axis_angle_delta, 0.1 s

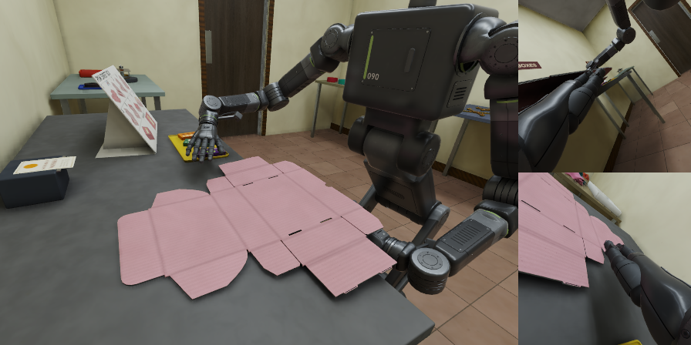R 454 -304 796, 18 30 -94, 48 80 35, 30, tips 55 104 74, 27 144 97, 4 153 102, -18 145 98, -40 123 85. L 242 72 708, 5 -77 -64, -4 64 -77, 30, tips 55 -104 74, 27 -144 97, 4 -153 103, -18 -145 97, -39 -123 85. Base. Camera 764 412 1143, -52 -74 -43, -83 56 5

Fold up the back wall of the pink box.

right position: 1.7 -0.6 -1.5; rotation: 0.05 -0.07 1.00 7.0; gripper: 3.0; thumb: -0.1 0.0 0.0; index: 0.0 0.0 0.0; ring: 0.0 -0.1 0.1; little: 0.0 0.0 0.0
left position: 0.2 -0.2 4.6; rotation: -0.99 -0.15 0.00 1.1; gripper: 3.1; thumb: 0.0 0.0 0.0; middle: 0.1 0.0 -0.1; ring: 0.0 0.0 0.0; little: 0.0 0.0 0.0
base: 0.0 0.0 0.0
